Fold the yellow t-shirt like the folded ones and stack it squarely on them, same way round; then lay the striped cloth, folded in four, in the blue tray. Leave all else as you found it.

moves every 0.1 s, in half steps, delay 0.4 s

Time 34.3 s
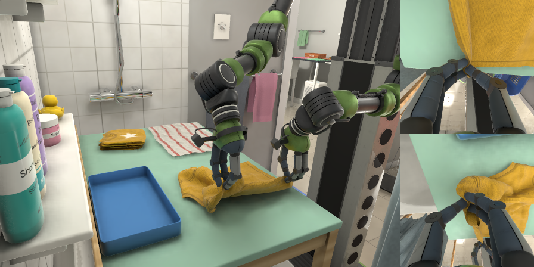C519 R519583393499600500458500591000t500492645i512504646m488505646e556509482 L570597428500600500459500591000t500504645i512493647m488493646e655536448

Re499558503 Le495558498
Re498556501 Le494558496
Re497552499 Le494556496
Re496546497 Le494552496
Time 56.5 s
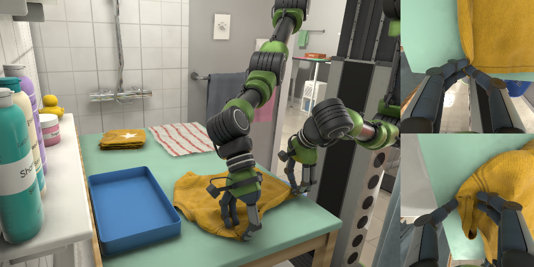C519 R527606381499600501452499588030t500477646i512524647m488524647e557526471 L573602420500600500458500591000t500504645i512493647m488493646e652567449

R497506513t500505500i500495500m500496500
R497504513t500505500m500496501
R497504513t500506500i500496501m500496501
R497504513t500506500i500496501m500496501
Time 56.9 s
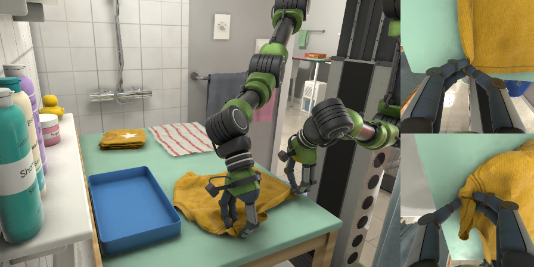C519 R527606382499600500452499588020t500482646i512519646m488518646e557528472 L573602420500600500458500591000t500504645i512493647m488493646e652567449

R497506513t500506499i500496500m500496500
R497506513t500506500i500495500m500495500
R497506513t500506500i500495500m500496500
R497504513m500496501
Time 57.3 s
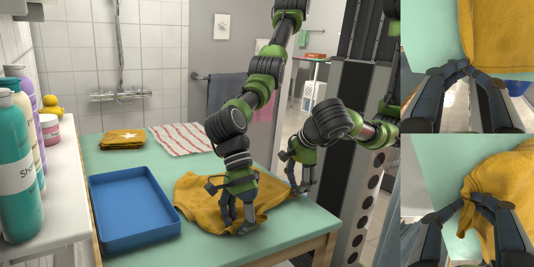C519 R526606383499600500452499588008t500488646i512513646m488513646e557530473 L573602420500600500458500591000t500504645i512493647m488493646e652567449

R497506513t500501499i500495500m500495500
R497506513i500494500m500494500
Ri500494499m500493499
Ri500494499
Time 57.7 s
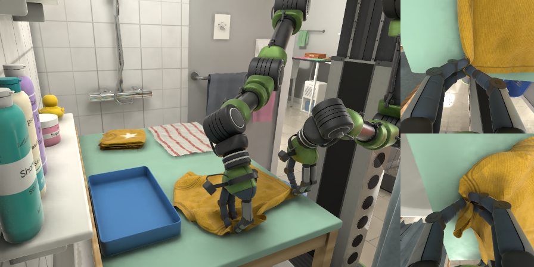C519 R526606384499600500452500588001t500491647i512510647m488510647e557531474 L573602420500600500458500591000t500504645i512493647m488493646e652567449

Rt500509496i500495498m500495498
Rt500522489i500486493m500487493
Rt500532481i500478487m500478487
Rt500534478i500475485m500475485
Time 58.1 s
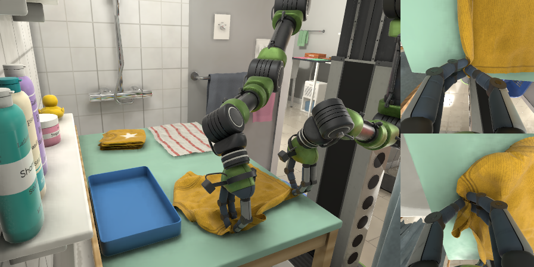C519 R525605385499600500452500588001t500488647i512506647m488505647e557532475 L573602420500600500458500591000t500504645i512493647m488493646e652567449

Ri500476486m500476486
hold
hold
R503490505 L501494502
R501478506499498498500 L501490502
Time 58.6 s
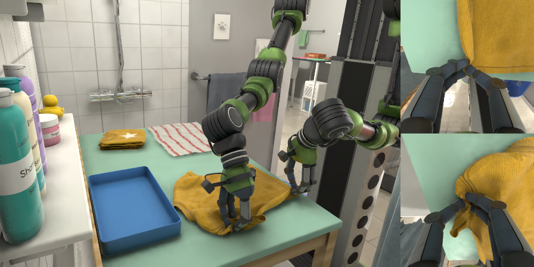C519 R525606385499600500452500588000t500490645i512504646m488504646e557532475 L573602420500600500458500591000t500504645i512493647m488493646e652567449

R500466509 L500486504
R496460511 L498486505
R496464513 L499488507
R494468514 L497490508
R491470518 L497492508500498500500
R488474522 L496492511
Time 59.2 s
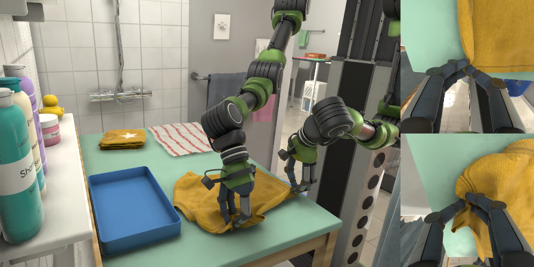C519 R525602386500600500451500587000t500491645i512504646m488504646e557534477 L573601420500600500458500591000t500504645i512493647m488493646e651567449

R485478528 L495494512501496502500
R482480531 L495494516501496502500
R481484534 L493496517500494500500
R482488536 L493496517
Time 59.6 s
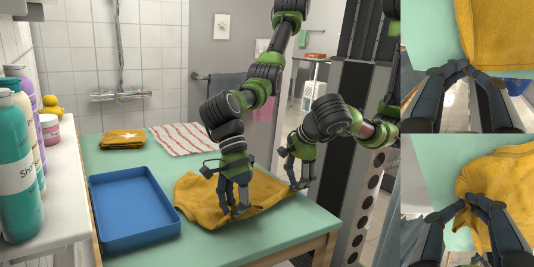C519 R524597388500600500451500587000t500491645i512504646m488504646e557536479 L573599421500600500458500591000t500504645i512493647m488493646e651567448

R484494535 L493498517500496500500
R483498533 L494500514
R484506531 L494502514500496500500
R484510531 L494504514500496500500
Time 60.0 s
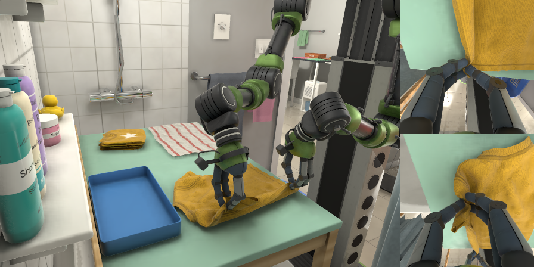C519 R521595393500600500451500587000t500491645i512504646m488504646e557539482 L572599423500600500455500589000t500504645i512493647m488493646e652567448

R484516531 L495506516
R484520531 L495508516500496500500
R486526530 L495510516
R488528529 L494512514
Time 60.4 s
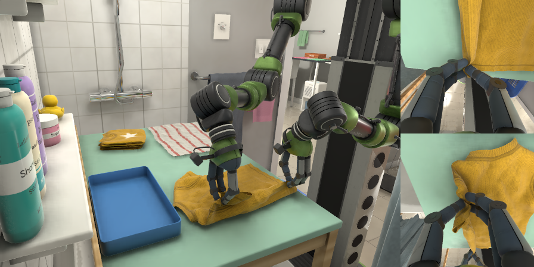C519 R518596397500600500451500587000t500491645i512504646m488504646e556542486 L571599425500600500454500589000t500504645i512493647m488493646e653567448

R490522521
hold
L500502504
hold
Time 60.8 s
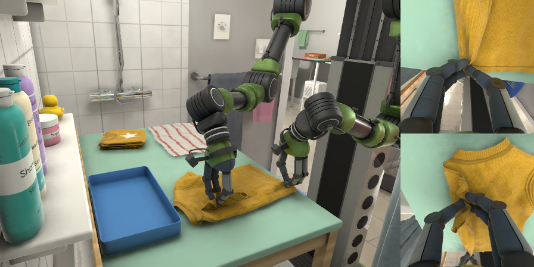C519 R516599402500600500451500587000t500491645i512504646m488504646e556544488 L570601427500600500452500588000t500504645i512493647m488493646e653566448

hold
hold
hold
hold
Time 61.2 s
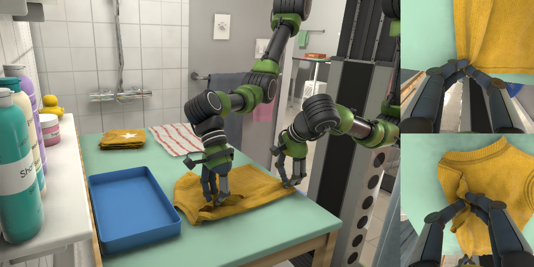C519 R515601403500600500451500587000t500491645i512504646m488504646e556544489 L569601428500600500452500588000t500504645i512493647m488493646e654566447

hold
L499498503
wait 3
R502500504t500532480i500477487 L501500502t500470479m500523487
R500500504t500521487i500487492m500487492 L502502504t500481487i500515491m500514492
Rt500500496i500506498m500506498 L500502504t500503497i500497498m500497498
R498500505t500485500i500520501m500520501 L499502507t500520500i500484500m500485500
R499500507t500481501i500522501m500522501 L497502508t500523501i500482501m500482501
R498502510t500481502i500521501m500521501 L497502508t500522502i500483501m500483502
R496500511t500491501i500509500m500509500 L498502510498498501500t500509501i500492501m500492501
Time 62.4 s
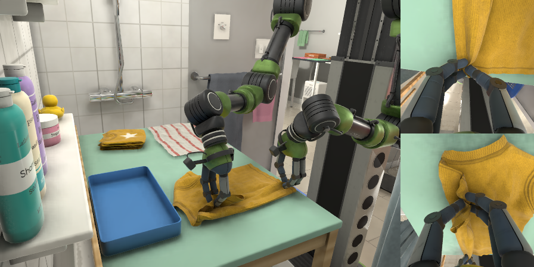C519 R515601403500600500451500587000t500491645i512505645m488505645e556544489 L569602428500600500452500588000t500504644i512492646m488492645e654566447

R495500512t500498500i500502500m500502500 L496500511t500502500i500498500m500498500
R495500512 L497500513
R496500513 L495500512t500499500
R496500513t500501500 L495500512t500499500
